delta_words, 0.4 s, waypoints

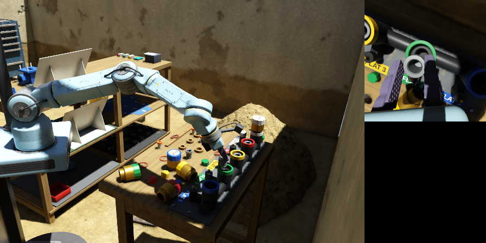R 163 530 892, 53 85 2, 5 -1 -100, 30. Base. Camera 674, 1 41 91, 100 -3 0

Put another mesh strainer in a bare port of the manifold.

R right 8 down 27 tipaway 0 close 4 B500500500
